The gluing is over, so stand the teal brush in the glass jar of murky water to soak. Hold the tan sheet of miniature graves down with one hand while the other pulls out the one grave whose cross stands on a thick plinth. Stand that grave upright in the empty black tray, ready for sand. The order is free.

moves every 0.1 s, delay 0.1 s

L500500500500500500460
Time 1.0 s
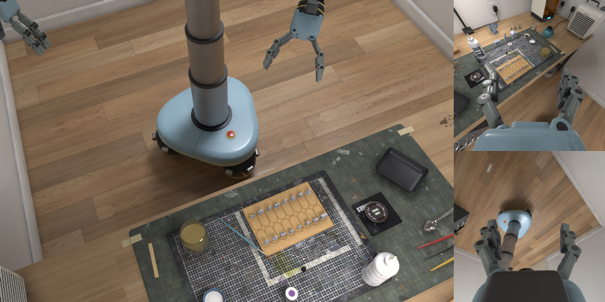C560 R371672428500600499407500537104e399642499 L534677406471550419405495531104e602616505

L499499499500498501460
L498498497500494504460
L497496493501489508460
L495495489502483511460
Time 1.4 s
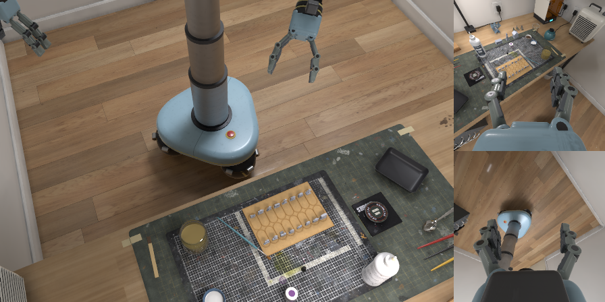C560 R371672428500600499407500537104e399642498 L533676405475549416403489522067e598621507

L494494486502479514460
L493494486501478516469
L493494486501478517500
L494494485500478517500
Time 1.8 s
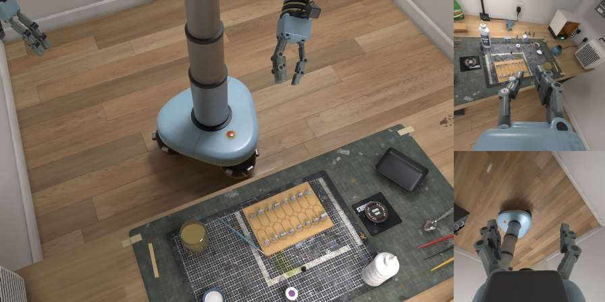C560 R371672428500600499407500537104e399642498 L531674398492547412406466490022e582637512

L494494485500478517500
L493494486500478518500
L493494486499478518500
L493494486499479518500
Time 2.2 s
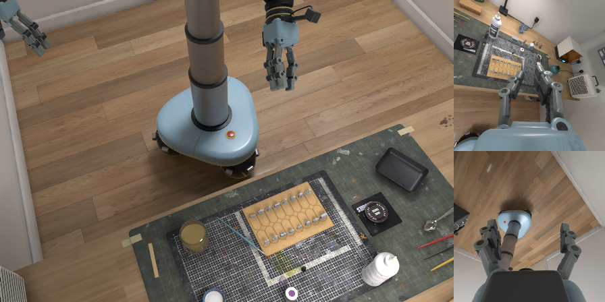C560 R371672428500600499407500537104e399642498 L528671392509547412427443462022e563649510

L493495486499479519500
L493495486498479519500
L493494487498479519500
L494494487498480519500
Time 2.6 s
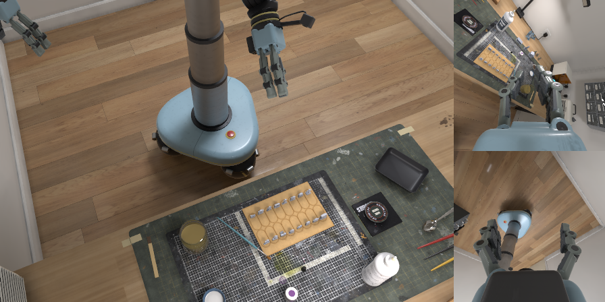C560 R371672428500600499407500537104e399642498 L525669385522550416462426445022e546655503

L494494486498480519500
L493495486498480519500
L492494486498480519500
L492494487497480519500
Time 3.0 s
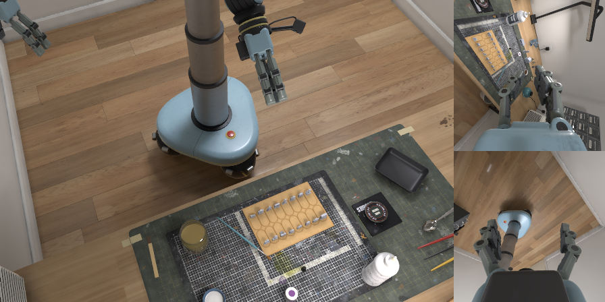C560 R371672428500600499407500537104e399642498 L522667379532556423503418442022e534657493

L493494487497480520500
L493494486498480520500
L492495486498480520500
L492495486498480519500
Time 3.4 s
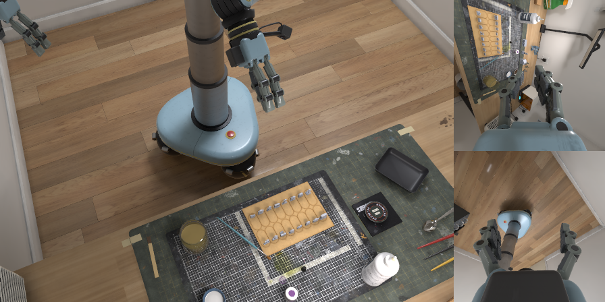C560 R371672428500600499407500537104e399642498 L519665373536563431544424453022e527655481

L492494486498480519500
L492494486498479520500
L492494486499479520500
L491494486499480519500
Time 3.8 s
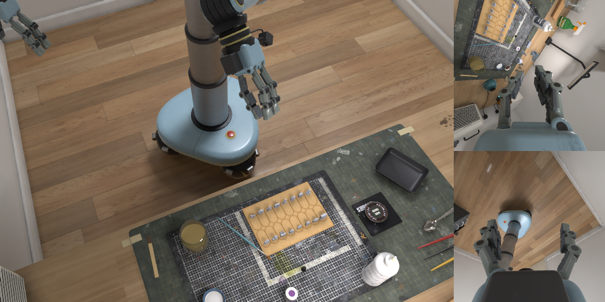C560 R371672428500600499407500537104e399642498 L515662366536573441576441474022e522651468

L491494485499480519500
L491494485500480519500
L491494485500479519500
L491494485501479519500
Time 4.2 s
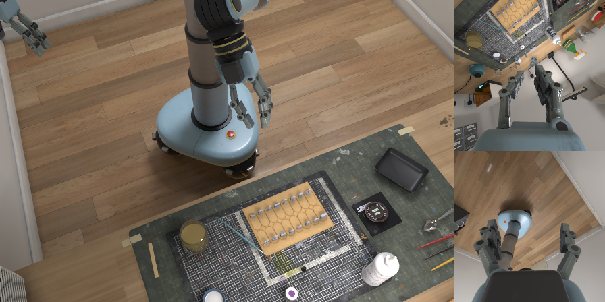C560 R371672428500600499407500537104e399642499 L511660360531582452594465501022e520645455

L490493484501479519500
L490493484502479519500
L489493484503479518500
L489493483503479518500
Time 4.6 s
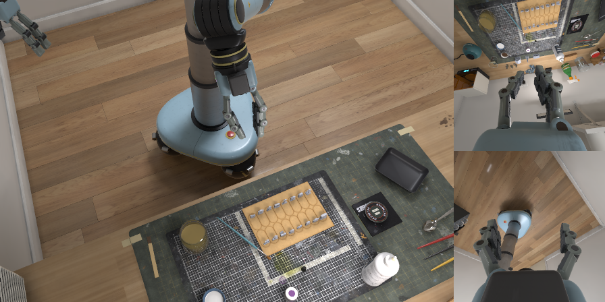C560 R371672428500600499407500537104e399642499 L507658353522590462595489528022e520638446

L489492482504478518500
L488492482505478517500
L488492482506479516500
L489492482507480515500
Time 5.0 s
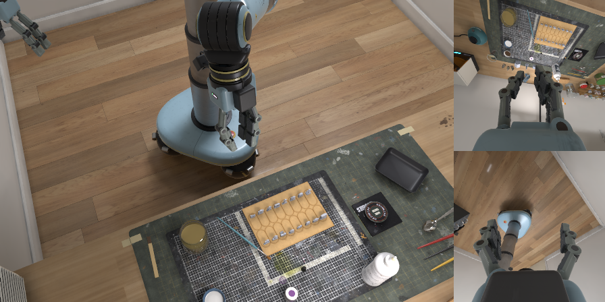C560 R371672428500600499407500537104e399642499 L501655344506597476578510561022e519623431

L491492485506484512500
L493495490504489508500
R500499501 L496497495502494505500
hold
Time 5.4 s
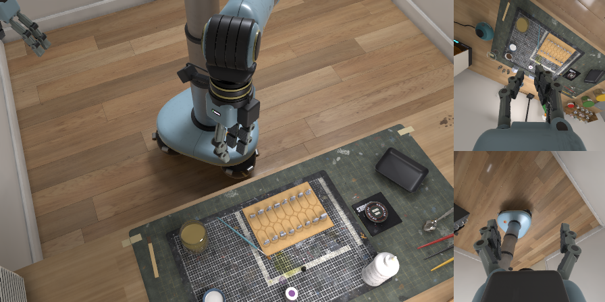C560 R371672428500600499407500537104e399642498 L498653339497599483564515575022e518613424

hold
hold
hold
R500502500 L500502500
R500505501e500506500 L500505500e500506500
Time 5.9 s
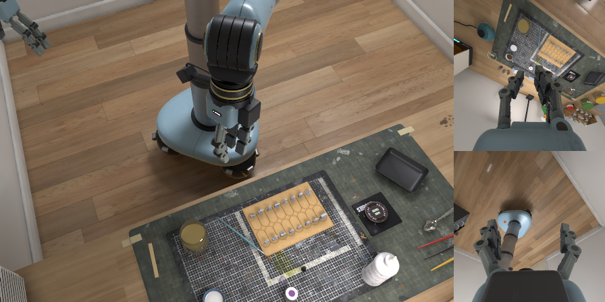C560 R371672428500600499407500537104e398642499 L498653339497598483564515575022e518613424

R501509501e500511500 L500509501e500511500
R500512501e500514500 L500512501e500514500
R500515500e500515500 L500514500e500516500
R500518500e500519500 L500518500e500519500
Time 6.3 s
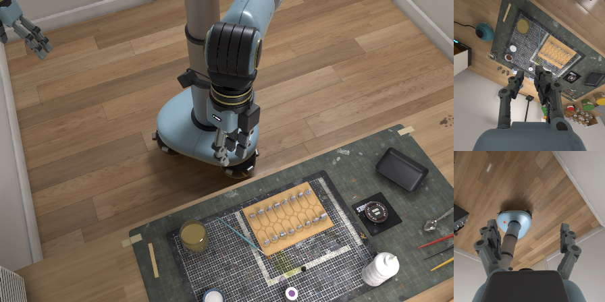C560 R371677428500600499407500537104e398648499 L498657339497598483564515575022e518619424

R500521500e500521500 L500521501e500522500
R500524500e500522501 L500524501e500523501
R500526501e501522502 L500526500e500522501
R500523501e501521501 L500523500e500521500
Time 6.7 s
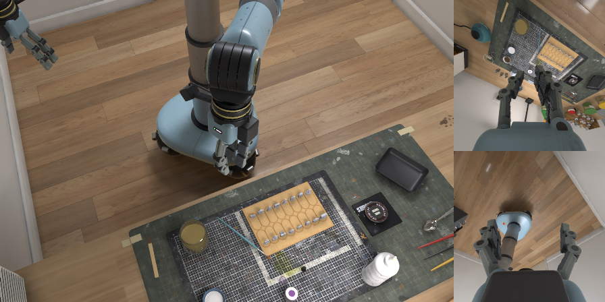C560 R371687428500600499407500537104e399657499 L498668339497599483564515575022e518628425

R500521500e500521500 L500521501e500521500
R500520500e500521500 L501520501e500521500
R501520501e500521500 L501520500e500521500
R501519501e500521500 L500518500e500521500
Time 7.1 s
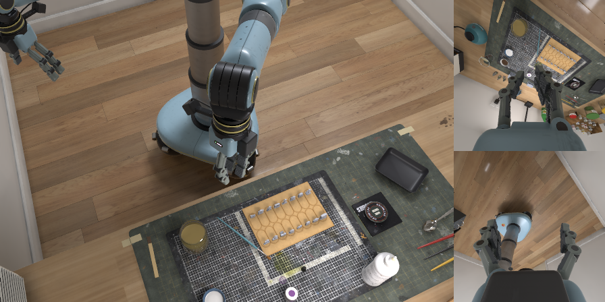C560 R371697428500600499407500537104e399666499 L498677339497599483564515575022e518637425

R500520500e500521500 L500519501e500521500
R500521500e500521500 L500521501e500521500
R500520500e500521500 L500521500e500521500
R500519500e500521500 L500519500e500521500
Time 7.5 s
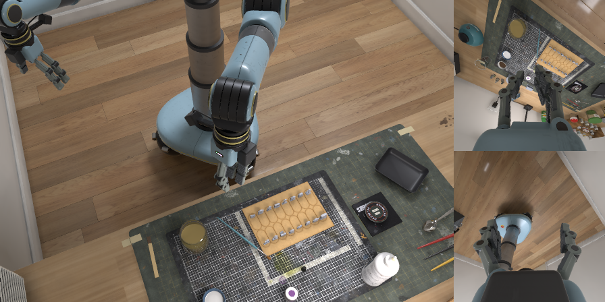C560 R371706428500600499407500537104e399676499 L498687339497599483564515575022e518647425

R500520500e500521500 L500519500e500522500
R500521501e500522500 L500520501e500522500
R500523501e500522501 L500521501e500522500
R500523501e500521501 L501521500e500521500
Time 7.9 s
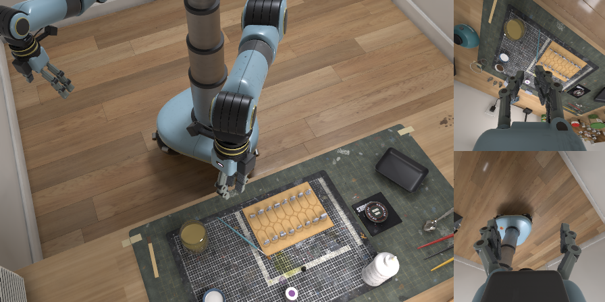C560 R371715428500600499407500537104e399685499 L498696339497598483564515575022e518656424

R501522501e500521500 L501520500e500521500
R501521501501500500500e500521500 L500519501e500521500
R501521501e500520499 L500518501e500521500
R500521501e499520500 L500519501e500521499
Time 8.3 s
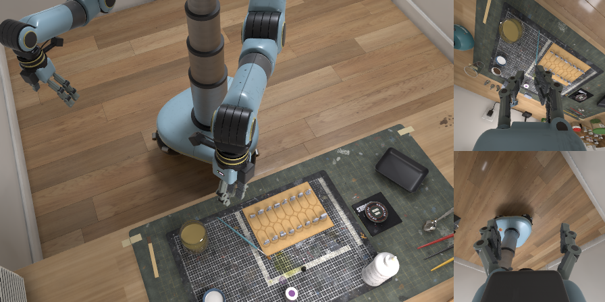C560 R371725428500600500407500537104e399694499 L498704339497598483564515575022e518666424

R500521502e499521500 L500519500e500521499
R500523502501500499500e499522500 L500520500e500522499
R501525501e499522500 L500521500e500523499
R501525501e500522500 L500521501e500523500
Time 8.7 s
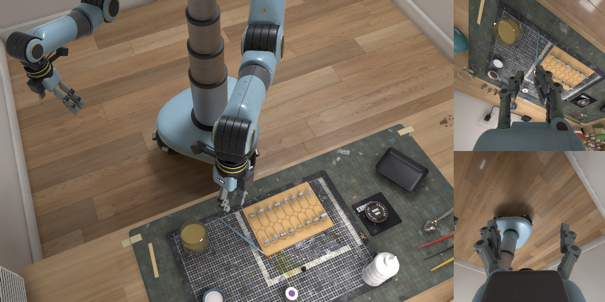C560 R371735429501600501407500537104e399703499 L498713339497598483564515575022e518676424

R501522502501500500500e501521500 L500519501e500522499
R500522502e500521500 L500519501e500522499
R500523501e500522500 L500519500e500522499
R501525502501500500500e500522500 L500520500e500523499
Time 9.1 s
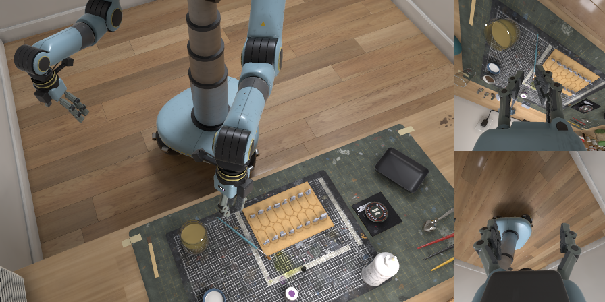C560 R372746429501600502407500537104e399713499 L498722339497599483564515575022e518685424

R501524502501500499500e500522500 L500519500e500522499
R501523502501500499500e499522500 L500519501e500522499
R500524502e500522500 L500519501e500522499
R501524502501500500500e501522500 L500519500e500522499
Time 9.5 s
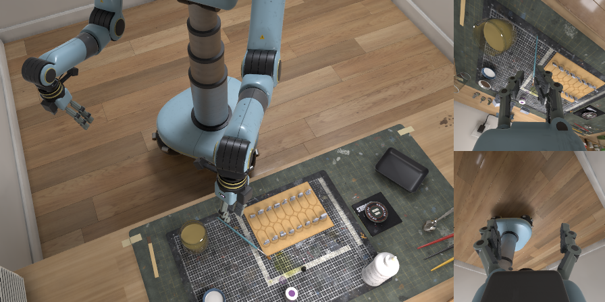C560 R372757430502600504407500537104e399723499 L498731339497598483564515575022e518695424

R501525502e501522500 L500519500e500523499
R501524502501500499500e500522500 L500518500e500523499
R501522502e499522499 L500516501e500522498
R500517502501500500500e500520498 L500512500e500520498
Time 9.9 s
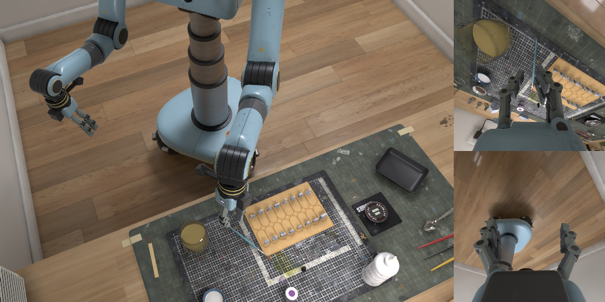C560 R372768431503600506407501537104e399732499 L498739339497598483564515575022e519705423

R500512502501500500500e500514499 L501508500e500514498
R501507501e500507499 L501504500e500508499
hold
hold
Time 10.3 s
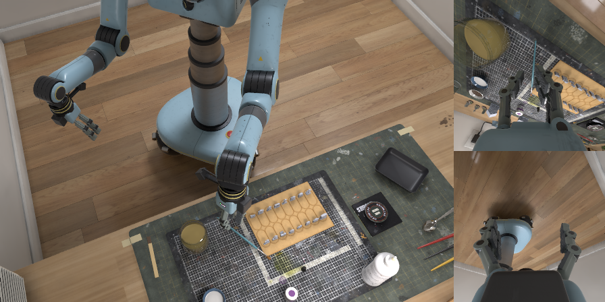C560 R372772431503600507407500537104e399737499 L498742339497598483564515575022e519709422

hold
hold
L500502500503500499500
L501504500506500499500
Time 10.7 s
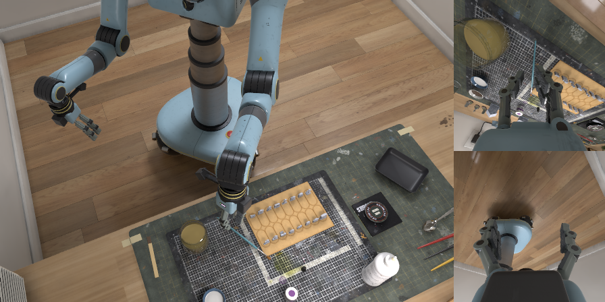C560 R373772431503600506407500538104e399736499 L498743339497599485564513575022e518708422

L502507500509500498500
L502511500511500498500
L501514501508500499500
L501515501504500499500
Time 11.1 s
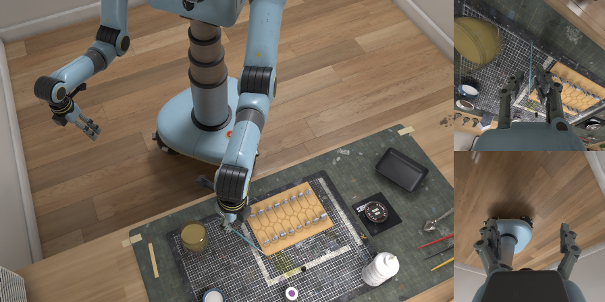C560 R372772431503600506407500538104e399736499 L499748339499600498564502576022e516699417

L501513501502500499500
L500509500
L500504500
hold
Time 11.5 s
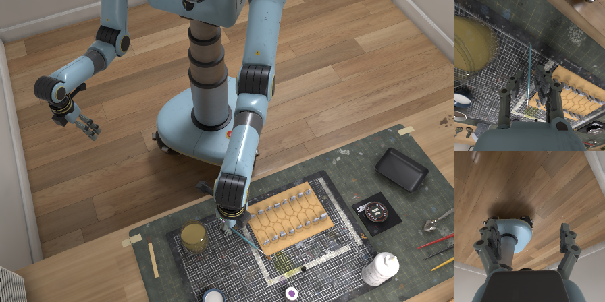C560 R373772431503600506407500538104e399736499 L499752339500600500564500576022e515698416

hold
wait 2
L500502500
L500504500
L500504500
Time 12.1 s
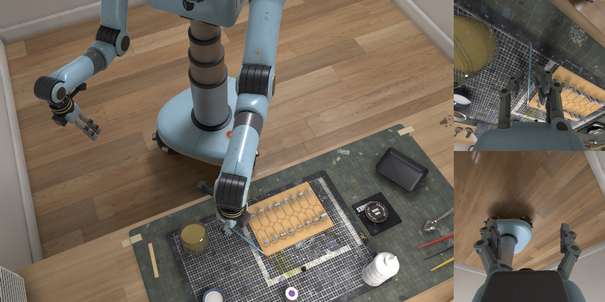C560 R372772431503600506407500538104e399736499 L499753339500600500564500576022e515698416

L500504500
L500504501
L500504501
L500505500
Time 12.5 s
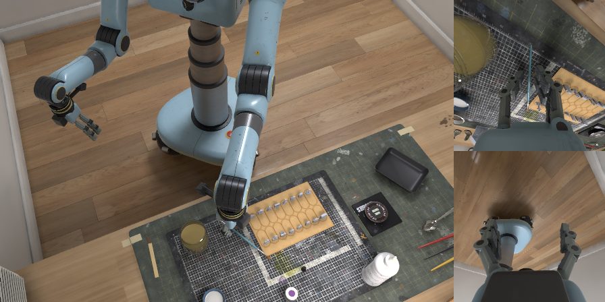C560 R372772431503600506407500538104e399736499 L499755339500600500564500576022e515699417

L500505500
L500504500
L500504501
L500500500
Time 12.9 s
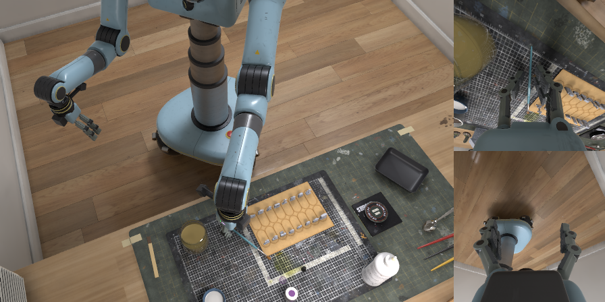C560 R372772431503600506407500538104e399736499 L499756339500600500564500576022e515698417

hold
hold
hold
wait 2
L500500501500500500478
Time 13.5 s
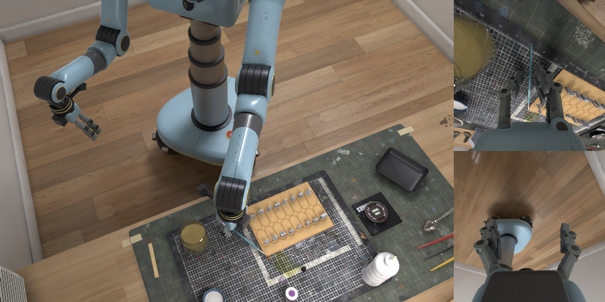C560 R373772431503600506407500538104e399736499 L499756339500600500564500576022e515698416

L500501501
hold
L501501501
hold
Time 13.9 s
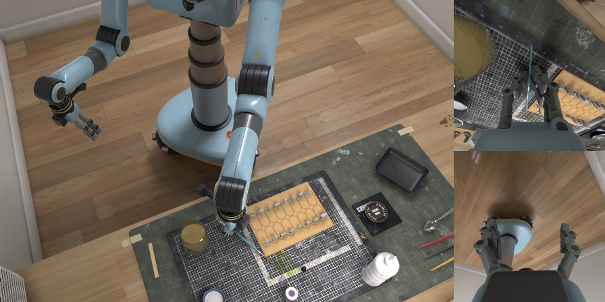C560 R372772431503600506407500538104e399736499 L499756339500600500564500576005e515698417

hold
L501497500
L500492500
L499481499500499502500
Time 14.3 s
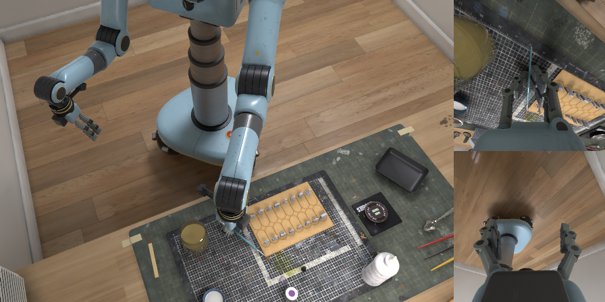C560 R372772431503600507407500537104e399736499 L499756339500600500564500576004e515698417

L498472499501497503500
L495466497502492507500
L491464495502488511500
L490465494503486514500
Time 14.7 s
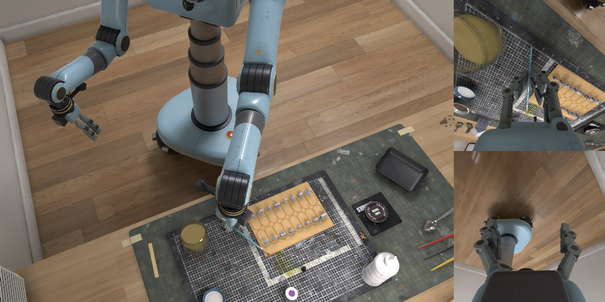C560 R373772431503600506407500538104e399736499 L497743338492600501557503582004e517693414

L490467493504485515500
L489469492503484516500
L488470492503483516500
L488472492503483516500
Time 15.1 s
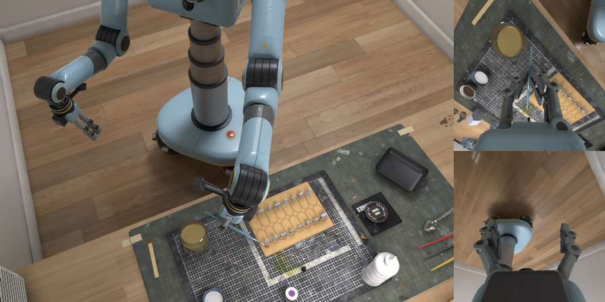C560 R372772431503600506407500538104e399736499 L492729334470595502535510593004e520686411

L489473492503484516500
L489475492503484516500
L488476491504483516500
L489479491504483516500
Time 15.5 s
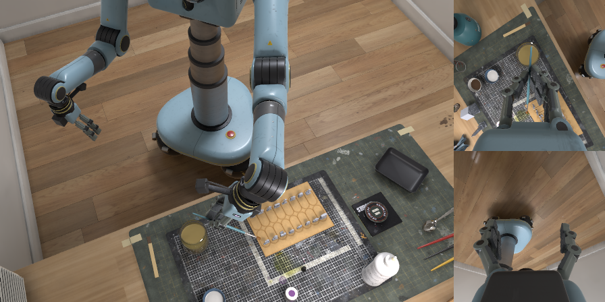C560 R373772431503600506407500538104e399736499 L487718331448585496508510599004e524684410

L489480491503484516500
L489482491503484516500
L490484491503483516500
L490485491503483516500
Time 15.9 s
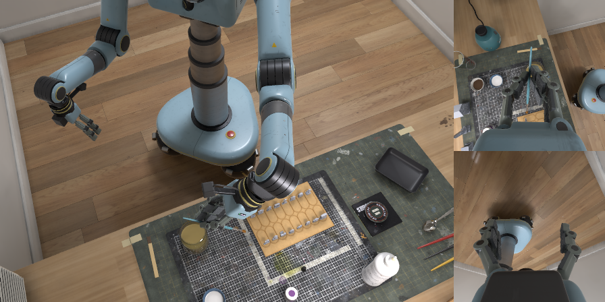C560 R372772431503600506407500538104e399736499 L482709326431571485481503598004e528689412

L490487491503484516500
L490489491503484516500
L490491491503483516500
L490492491503483516500
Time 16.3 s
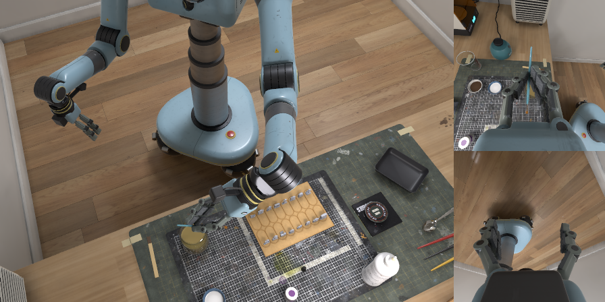C560 R372772431503600506407500538104e399736499 L478704322422555470458490590004e531698415

L490494491503484515500
L491496491503484515500
L492498492502485514500
L494500494501489511500
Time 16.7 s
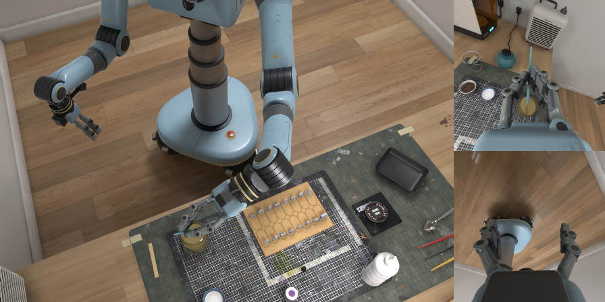C560 R372772431503600506407500538104e399736499 L473702318421538453442474577004e531706420

L496500496501493507500
hold
hold
L500500501500500500500
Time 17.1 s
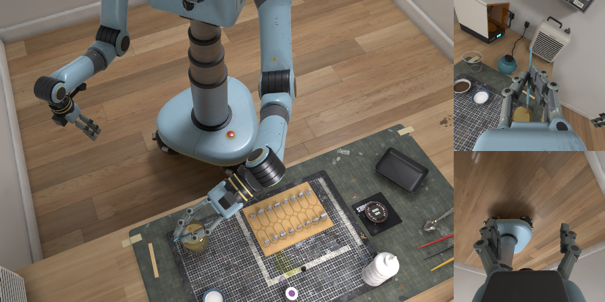C560 R373772431503600506407500538104e399736499 L472702317422532446437468571004e531709421

hold
L500501501
L501507502
L501516503
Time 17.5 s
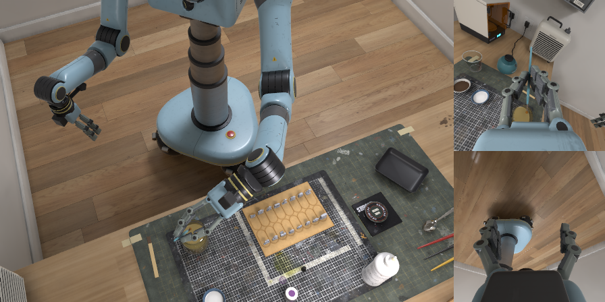C560 R372772431503600506407500538104e399736499 L472703317422532446437468571004e531709422

L502526505
L502534507
L503537508
L502535508
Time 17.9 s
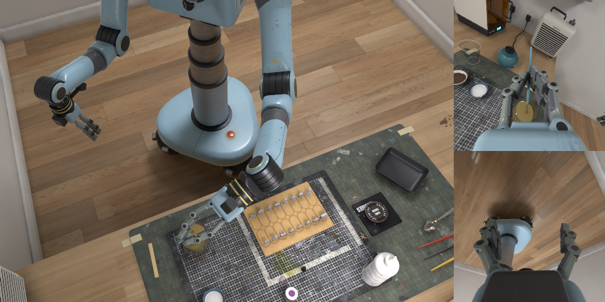C560 R373772431503600506407500538104e399736499 L473717320422532446437468571004e532715427

L501527506
L501520505
L501513503
L500508502500500500528
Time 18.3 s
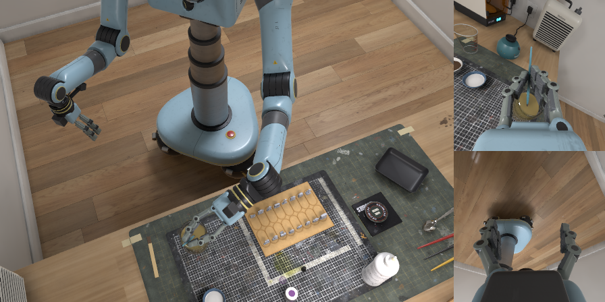C560 R372772431503600506407500538104e399736499 L473727322422532446437468571004e533719430

hold
L500500501
hold
hold
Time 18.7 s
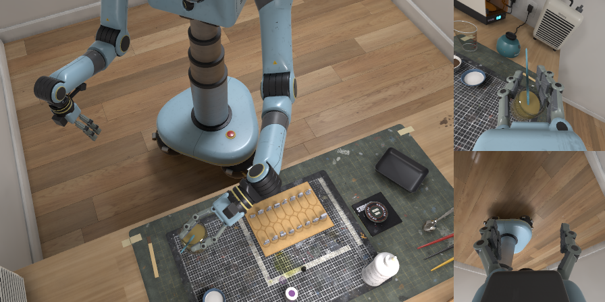C560 R372772431503600506407500538104e399736499 L473727322422532446437468571034e533719430

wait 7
L505495504
L510491507500500500486
L519486512500500499500
L527482515500501498500
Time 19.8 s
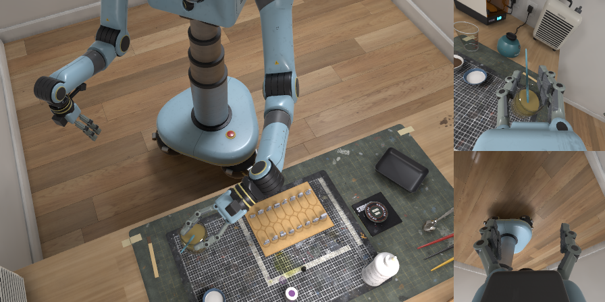C560 R373772431503600506407500538104e399736499 L476725324422532446437468571032e538721432

L536481516501503495500
L543482515501505491500
L550483513501506488500
L554485512502507486500
